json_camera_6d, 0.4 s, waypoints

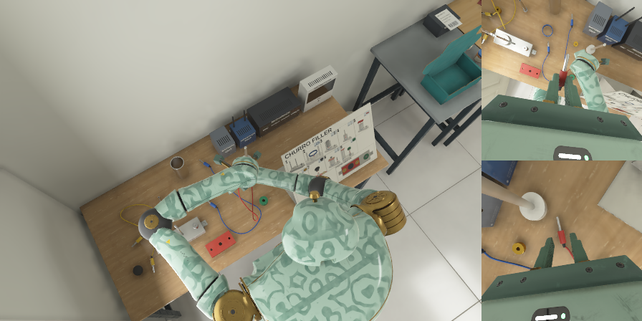R 46 67 1684, 13 10 99, 96 22 -15, 32. L -20 69 1336, -15 17 97, 75 -63 22, 12. Base. Camera 1624, -5 -38 -92
{"right": {"position": [0.046, 0.067, 1.684], "rotation": [0.231, -0.970, 0.069, 0.964, 0.219, -0.151], "gripper": 0.032}, "left": {"position": [-0.020, 0.069, 1.336], "rotation": [-0.649, -0.760, 0.032, 0.746, -0.628, 0.222], "gripper": 0.012}, "base": [0.000, 0.000, 0.000]}

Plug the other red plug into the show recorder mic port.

{"right": {"position": [0.046, 0.082, 1.711], "rotation": [0.222, -0.972, 0.074, 0.967, 0.210, -0.144], "gripper": 0.032}, "left": {"position": [-0.020, 0.069, 1.336], "rotation": [-0.648, -0.761, 0.031, 0.747, -0.627, 0.222], "gripper": 0.000}, "base": [0.000, 0.000, 0.000]}
